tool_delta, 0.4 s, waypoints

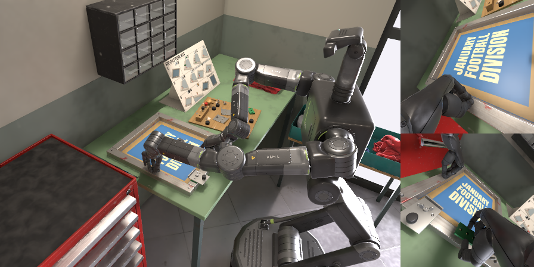R 91 920 1007, 0 100 0, -88 0 47, 15, tips 18 26 107, 18 66 108, 6 45 63, -10 43 56, -22 42 51. L -142 936 936, 4 99 -16, 32 -16 -93, 0, tips 12 -44 123, 21 -45 123, 5 -49 124, -12 -51 122, -28 -88 110. Base. Camera 975, 3 61 79, 100 -5 0

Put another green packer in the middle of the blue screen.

R501502510500500500485t500507498i501492496m500500500r500499500l501500500 L500503519499501500501t509462476i498518489m500510495r500500500l500501500 B501500500
